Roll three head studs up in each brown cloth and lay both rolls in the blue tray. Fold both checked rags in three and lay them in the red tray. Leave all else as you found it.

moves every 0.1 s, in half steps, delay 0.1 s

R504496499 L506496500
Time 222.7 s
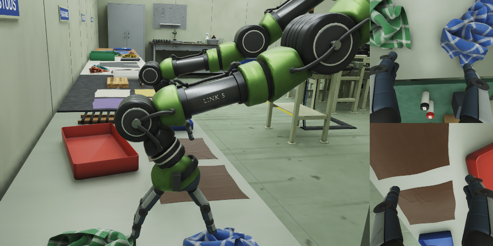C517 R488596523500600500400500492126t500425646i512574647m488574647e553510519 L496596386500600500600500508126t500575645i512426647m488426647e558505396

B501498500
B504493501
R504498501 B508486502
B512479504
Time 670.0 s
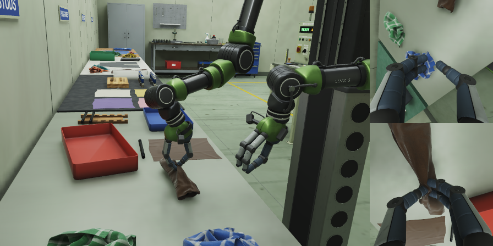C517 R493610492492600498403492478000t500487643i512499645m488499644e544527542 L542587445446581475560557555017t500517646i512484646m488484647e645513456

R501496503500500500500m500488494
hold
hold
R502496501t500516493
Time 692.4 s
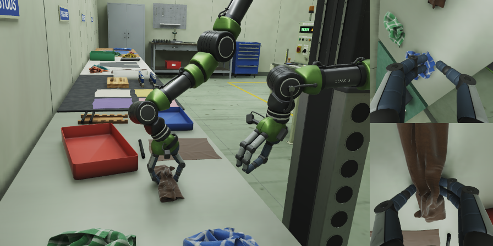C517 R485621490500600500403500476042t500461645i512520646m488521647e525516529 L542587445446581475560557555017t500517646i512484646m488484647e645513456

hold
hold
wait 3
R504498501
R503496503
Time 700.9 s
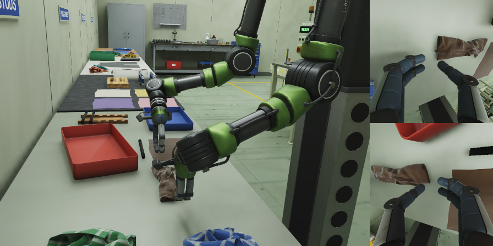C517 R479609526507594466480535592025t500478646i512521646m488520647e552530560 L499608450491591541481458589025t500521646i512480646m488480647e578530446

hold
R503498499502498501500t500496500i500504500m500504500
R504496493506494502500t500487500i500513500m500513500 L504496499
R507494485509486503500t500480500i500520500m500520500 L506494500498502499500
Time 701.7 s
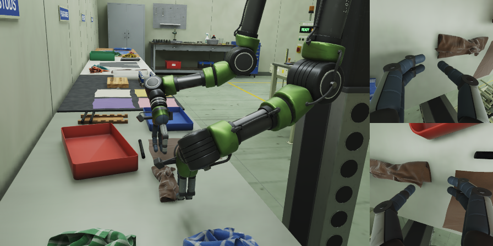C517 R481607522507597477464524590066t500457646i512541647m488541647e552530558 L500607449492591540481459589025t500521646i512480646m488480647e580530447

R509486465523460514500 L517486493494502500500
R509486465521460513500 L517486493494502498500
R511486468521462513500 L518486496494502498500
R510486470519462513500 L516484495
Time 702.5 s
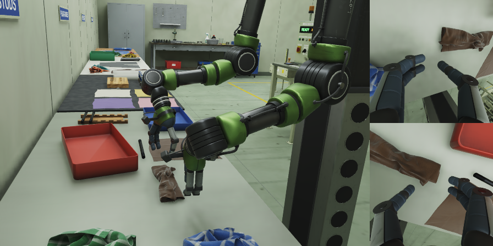C517 R483604513499600499430500571067t500457646i512542647m488541647e551530555 L505603447493594535483465592025t500521646i512480646m488480647e585531450

R511494474514466509500 L518484496494500498500
R513496475514462509500 L519484494494500498500
R513498475512460508500 L519484494494502498500
R515500473510456508500 L519484494494502500500
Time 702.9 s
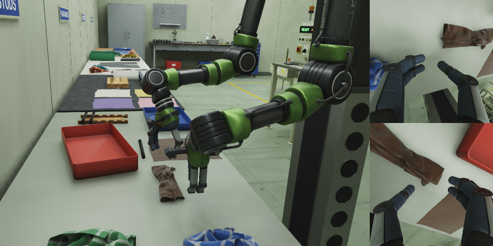C517 R484603508493600507416490554067t500457646i512542647m488541647e549529552 L508601446494595531483468593025t500521646i512480646m488480647e588531451

R514502471506454506500 L519484494494502498500
R514504469504452506500 L519484494494500498500
R513504466503450505500 L519482494494500498500
R513506466501450504500 L518482496494500500500
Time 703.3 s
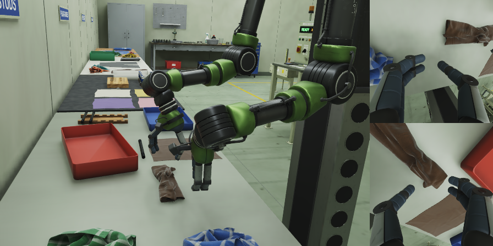C517 R486604503487599508406486531067t500457646i512542647m488541647e549529549 L510598445495596528483471594025t500521646i512480646m488480647e590531453

R511506466501450504500 L518482496494500500500
R509506465499452502500 L520482496494500498500
R508506463497452501500 L519482494492500497500
R504508463494454498500 L519482494492500497500
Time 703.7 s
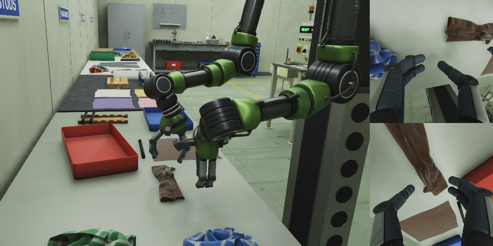C517 R487605498484599504401484505067t500457646i512542647m488541647e547528546 L513596444495597525483474595025t500521646i512480646m488480647e593531454

R499516464496458494500 L518482496
R499526466497462491500 L520482496494500498500
R501532473500468487500 L518484497494500498500
R504534480501474485500 L514486496
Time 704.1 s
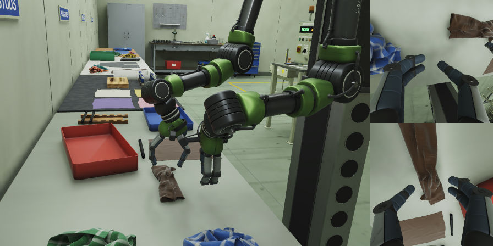C517 R487609492488599499402488484067t500457646i512542647m488541647e542526541 L516593443496598522483478596025t500521646i512480646m488480647e596531456

R504524489502484488500
L506494500
hold
hold
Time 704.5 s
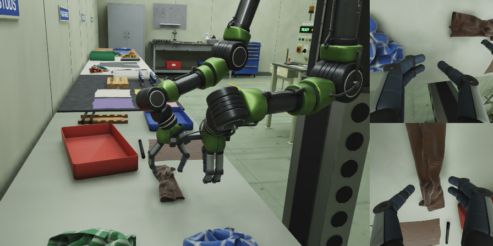C517 R488612490493600499403493477067t500457646i512542647m488541647e538524537 L517592442497598521482479596025t500521646i512480646m488480647e596531456

hold
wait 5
L504498501
hold
hold
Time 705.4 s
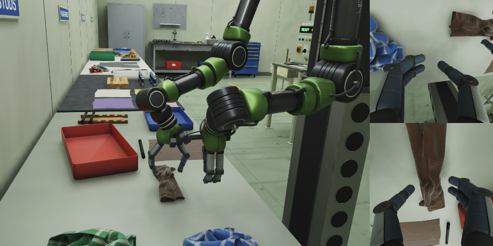C517 R488612490493600499403493477067t500457646i512542647m488541647e537524537 L517592442497598521482479596025t500521646i512480646m488480647e597530456

hold
hold
R501506503499500497500
R501514503499498496500
R501524504500498494500
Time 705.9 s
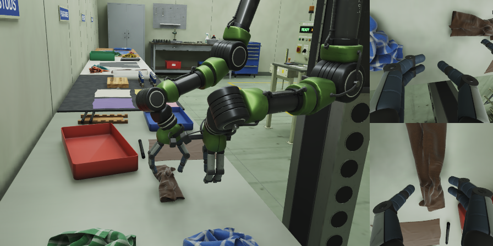C517 R488612490494600499403493477067t500457646i512542647m488541647e537524537 L517592442497598521482479596025t500521646i512480646m488480647e597530456

R501530504501498492500
R501532504501500492500
R501528503
R502524501501500496500
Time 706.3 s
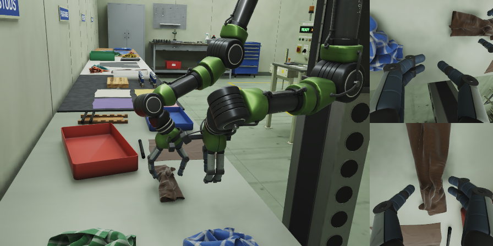C517 R488616491497600499403497476067t500457646i512542647m488541647e533521535 L517592442497598521482479596025t500521646i512480646m488480647e597530456

R502520501
R502516501501500498500
R502510501
hold
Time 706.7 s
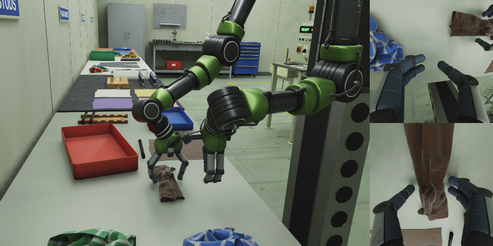C517 R488620491499600500403499476067t500457646i512542647m488541647e529519532 L517592442497598521482479596025t500521646i512480646m488480647e597530456

hold
R501500503
hold
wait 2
R502498501501500498500t500504500i500496500m500496500
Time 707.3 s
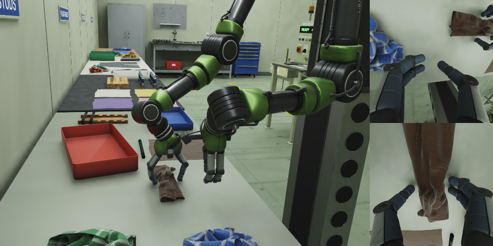C517 R488621491500600500403500476067t500457646i512542647m488541647e529519531 L517592442497598521482479596025t500521646i512480646m488480647e597530456

Rt500505500i500495500m500495500
Rt500505500i500495500m500495500
Rt500505500i500495500m500495500
Rt500505500i500495500m500495500
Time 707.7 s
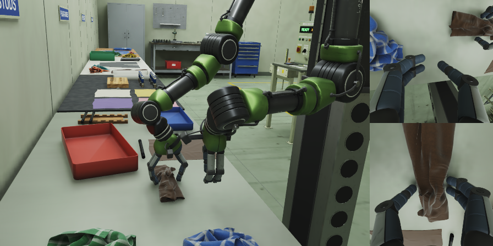C517 R488621491501600500403501476058t500462646i512537647m488537647e528518531 L517592442497598521482479596025t500521646i512480646m488480647e597530456

Rt500505500i500495500m500495500
Rt500505500i500495500m500495500
Rt500505500i500495500m500495500
Rt500506500i500495500m500495500
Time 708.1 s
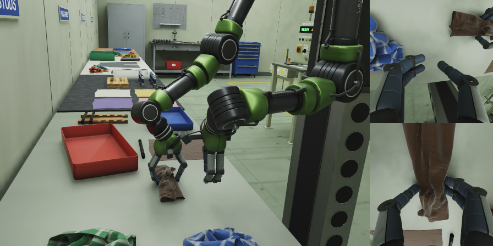C517 R488621491501600500403501476045t500468646i512531647m488531647e528518531 L517592442497598521482479596025t500521646i512480646m488480647e597530456

Rt500506500i500495500m500495500
Rt500506500i500495500m500494500
Rt500501500i500495500
Ri500494499m500493499
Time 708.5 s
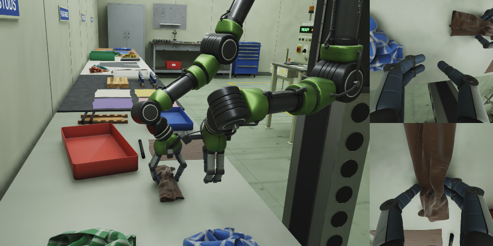C517 R488621491501600500403501476042t500469647i512528647m488529647e528518531 L517592442497598521482479596025t500521646i512480646m488480647e597530456

Rt500502499m500493499
R501498503i500494499m500493499
R502496501t500502499m500497499
R504494501i500494500m500498499
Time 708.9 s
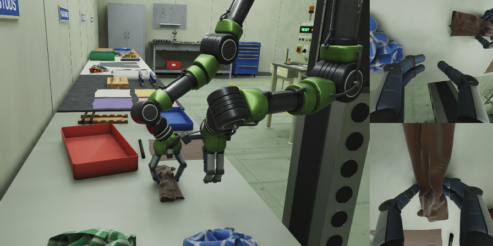C517 R487621491501600500403501476042t500467646i512526647m488527647e528518531 L517592442497598521482479596025t500521646i512480646m488480647e597530456

R504494501t500502499
R503494503t500501499i500494499
R501494503i500492499m500499500
R501492503
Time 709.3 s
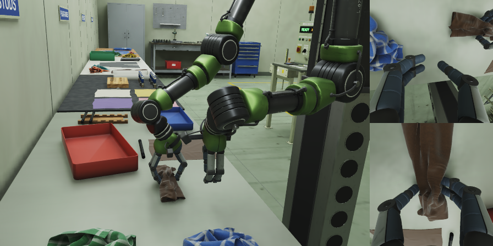C517 R488620491501600500403501477041t500467645i512525648m488526647e528518531 L517592442497598521482479596025t500521646i512480646m488480647e597530456

Ri500493499
R504494501t500500501i500492499
R504494501
R502494501i500492499
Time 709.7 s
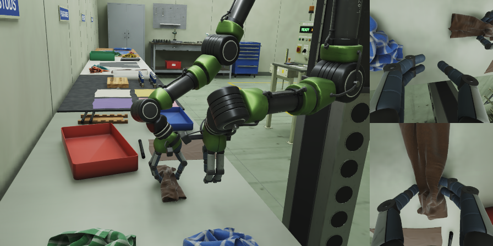C517 R487619491501600500403501477040t500466646i512521648m488526647e529519532 L517592442497598521482479596025t500521646i512480646m488480647e597530456

R502494501t500501500i500492499
R501494503t500501499i500492499
R503494503i500492499
R503494503i500492499
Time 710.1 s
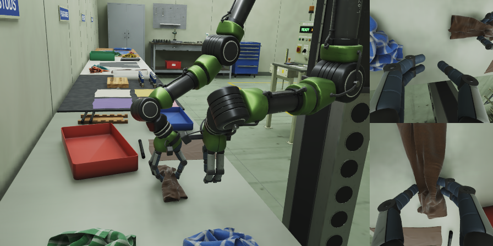C517 R487618491501600500403501477038t500466646i512516648m488526647e529519532 L517592442497598521482479596025t500521646i512480646m488480647e597530456

Ri500492499
R502494501i500492499
R502494501i500492499
R502494501i500492499
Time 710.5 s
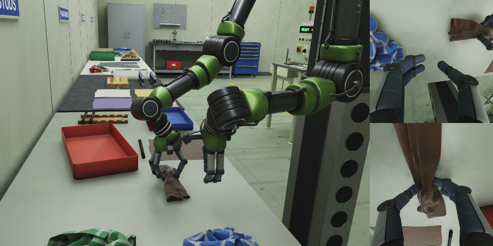C517 R488618491501600500403501477034t500467645i512510648m488526647e530520533 L517592442497598521482479596025t500521646i512480646m488480647e597530456

R502494501i500492499
R502494501i500492499
R501494503t500509498i500493496m500493498
R501494503t500518496i500488493m500486496
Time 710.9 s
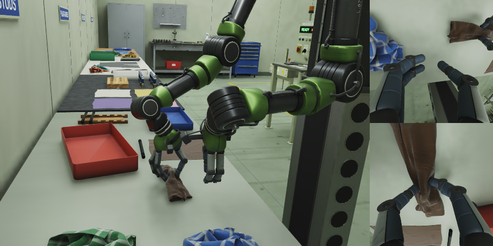C517 R488617491501600500403501476028t500469645i512502647m488525646e530520533 L517592442497598521482479596025t500521646i512480646m488480647e597530456

R501494503t500523492i500484490m500481494
Rt500518494i500486493m500485495
Rt500513496i500489495m500489497
Rm500494499
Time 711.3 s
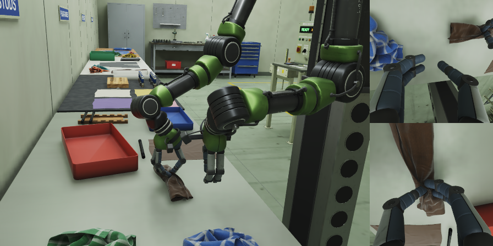C517 R487616491501600500403501477001t500484641i512496643m488507641e531520533 L517592442497598521482479596025t500521646i512480646m488480647e597530456

R502498501t500512496m500496500
Rt500513495i500487494m500497500
Rm500497500
hold
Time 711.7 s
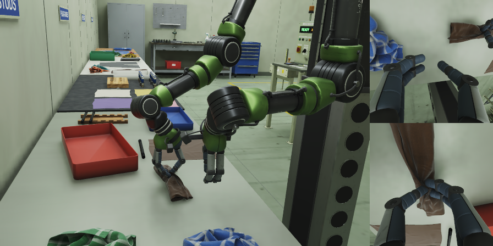C517 R487616491501600500403501477000t500485642i512497644m488502641e531520533 L517592442497598521482479596025t500521646i512480646m488480647e597530456

Rt500513495m500497499
Ri500486492
hold
Rm500497499
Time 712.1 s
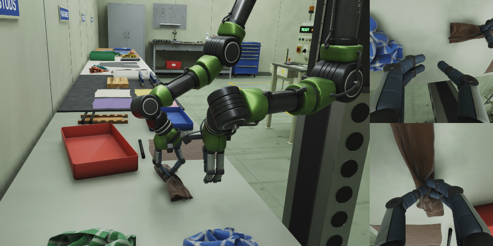C517 R488616491501600500403501476000t500487642i512498645m488501641e531520533 L517592442497598521482479596025t500521646i512480646m488480647e597530456

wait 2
R508498503t500511496i500489494m500499500
R511498504t500503499i500503498m500508502
R515498505t500495503i500516501m500517505
R517498506t500491504i500522502m500518505
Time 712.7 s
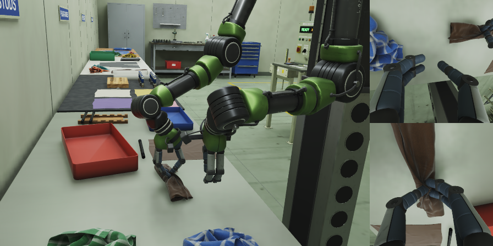C517 R488616491501600500403501477000t500488642i512500645m488505642e532521534 L517592442497598521482479596025t500521646i512480646m488480647e597530456

R517500506t500490503i500521501
R516498503i500512500
R517500506t500498500i500504500
R518498504
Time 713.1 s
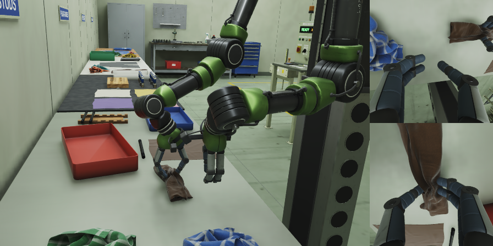C517 R490616491501600500403501476025t500478645i512520646m488520647e534522535 L517592442497598521482479596025t500521646i512480646m488480647e597530456

R517498506
R517498506
R517500506
R517500506
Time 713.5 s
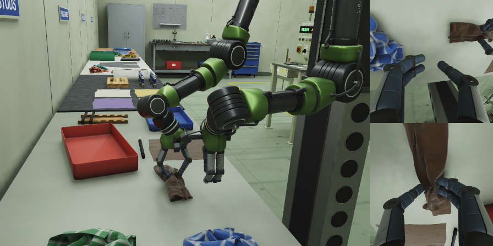C517 R493616492501600500403501476026t500478645i512521646m488521647e537524537 L517592442497598521482479596025t500521646i512480646m488480647e597530456

R516500503
R516498503
hold
hold
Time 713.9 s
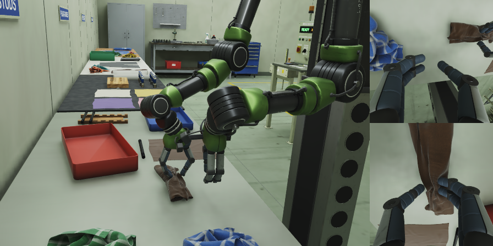C517 R495616492501600500403501477026t500478645i512521647m488521647e539524538 L517592442497598521482479596025t500521646i512480646m488480647e597530456

R504498501
hold
hold
R501494503499500504500m500500499 L493502508t500503500i500497500m500497500
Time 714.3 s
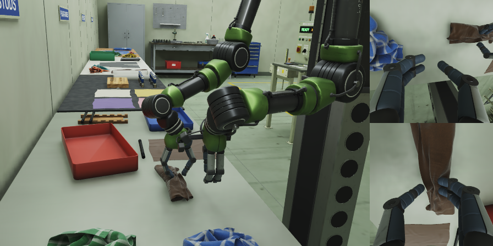C517 R496616492501600500403501476026t500478645i512521647m488521647e539525538 L517592442497598521482479596025t500521646i512480646m488480647e597530456

R503486503498500506500 L482506515497500501500
R503476503495500509500 L468514525496498501500i500498500
R503470503492500512500 L461518529
R503476505 L468516525
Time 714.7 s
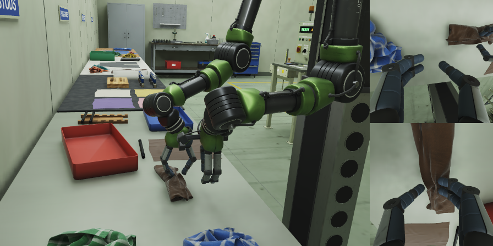C517 R496614493498600499403497476026t500478645i512521647m488521646e543526541 L514593444497598520482480596030t500524646i512477646m488477647e595531455

hold
R501492503
hold
hold
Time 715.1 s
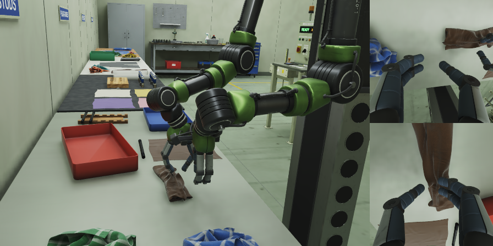C517 R496612493494600496403494477026t500478645i512521647m488521646e545527543 L511595447497598519482481596030t500524646i512477646m488477647e594531454

hold
R501492503498502506500t500495500i500505500m500505500 L485510512498498499500
R499482504495502509500t500487500i500513500m500513500 L470520522498496499500
R494476511490500511500t500479500i500521500m500521500 L458530530496494499500
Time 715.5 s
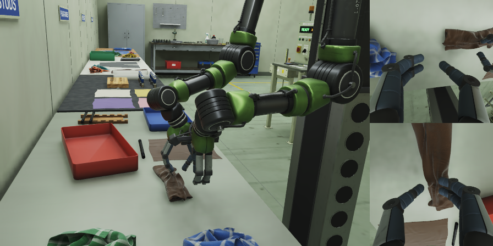C517 R496611493492600495403492477036t500472645i512526647m488526646e547528544 L509597448497598519481481596030t500524646i512477646m488477647e593531453

R488474517486500510500t500481500i500520500m500520500 L455534534496494501500
R481478525485500508500 L456538536494496500500
R472480533485500508500m500506500 L460540537492498499500
R464482539485500508500 L463544536492500499500
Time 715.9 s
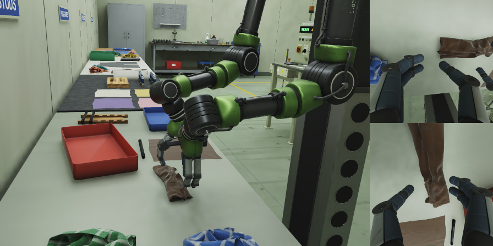C517 R494607495488599489403486478072t500455645i512544647m488544646e550529548 L503602452497599516478484596030t500524646i512477646m488477647e590531452

R460484544485500508500 L467546536492500499500
R461488542487500506500 L471542530492500499500
R467490536490500505500 L479536525
R477494524492498504500 L486522516496500501500
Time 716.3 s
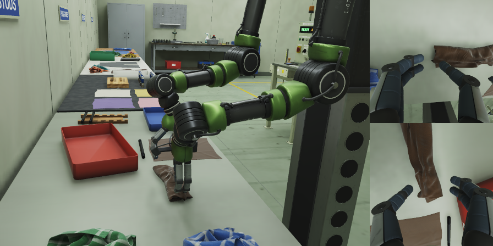C517 R487605501485597481404481479074t500454645i512545647m488545646e552529551 L497609457498599512478488597030t500524646i512477646m488477647e584531451

hold
R498498506
L502500501
hold
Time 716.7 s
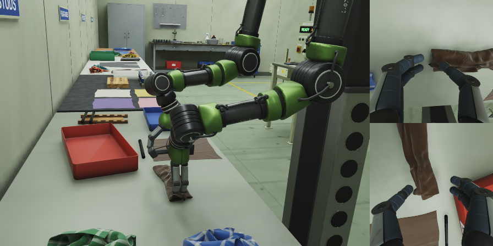C517 R485605503484596479404479479074t500454645i512545647m488545646e552530552 L496611459498599510478490597030t500524646i512477646m488477647e582531451

hold
L508504503498498499500
L513508504
L520514509496496499500
L522518509496494499500
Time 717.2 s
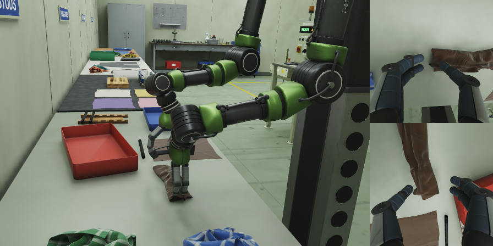C517 R485605503484596479404479479074t500454645i512545647m488545646e552530552 L497611459498600510478490597030t500524646i512477646m488477647e583531451

L520522509496492499500
L516522508496494499500
L511522506
L507522504498498499500
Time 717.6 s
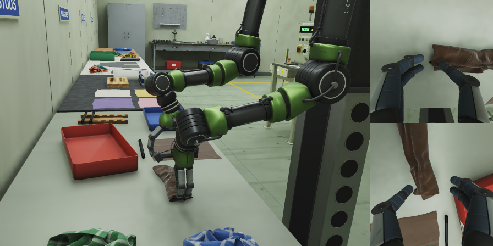C517 R485605503484596479405479479074t500454645i512545647m488545646e552530552 L500615460498600507474492596030t500524646i512477646m488477647e585531451

L505522504
L504520501
L502516501
L502512501
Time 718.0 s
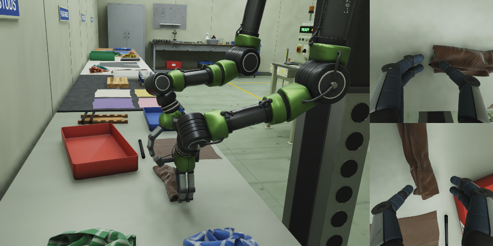C517 R485605503484596479404479479074t500454645i512545647m488545646e552530552 L500618461499600507474493596030t500524646i512477646m488477647e585531451

hold
hold
Lt500501500
hold
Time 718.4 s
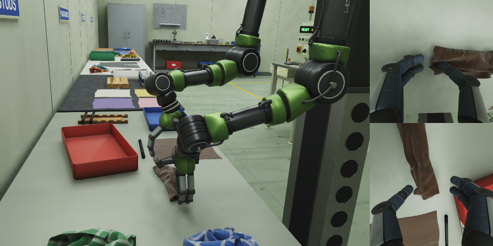C517 R485605503484596479405479479074t500454645i512545647m488545646e552530552 L500619461498600507473493596029t500523645i512477646m488477647e584531451

hold
hold
hold
Lt500502501
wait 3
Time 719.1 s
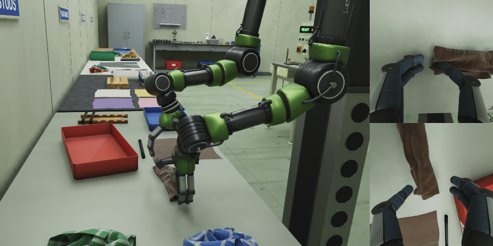C517 R485605503484596479404479479074t500454645i512545647m488545646e552530552 L500619461498600507473492596030t500524645i512477646m488477647e584531451

hold
Lt500502501
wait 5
Lt500496500i500505500m500505500
L503502505502500501500
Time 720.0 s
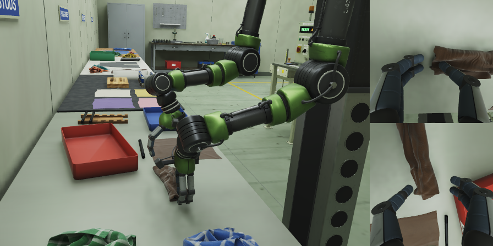C517 R485605503484596479404479479074t500454645i512545647m488545646e552530552 L500619461498600507473492596028t500523645i512478646m488478647e584531451

L502502507504500501500t500495500i500505500m500505500
L501502509506500502500t500496500i500505500m500505500
L501502509506500502500t500496500i500505500m500505500
L501502509508500503500t500496500i500505500m500505500
